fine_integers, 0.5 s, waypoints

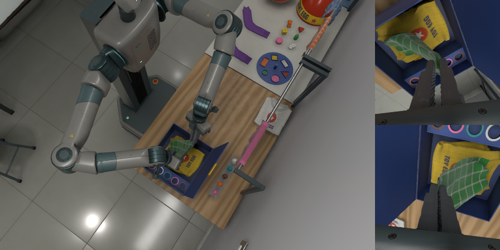R 566 -373 285, 24 26 -94, -97 1 -24, 2. L 569 -247 286, 10 -40 -91, 93 -29 23, 9. Base. Camera 709 -545 1586, -15 26 -95, 84 55 1
56568,-37295,28544,-19930,19450,164,224,56880,-24722,28593,22394,15739,-2104,908,0,0,0

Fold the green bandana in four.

50126,-37361,37989,-20356,20182,1396,240,50498,-24759,37927,22512,16074,-3981,426,10,10,2
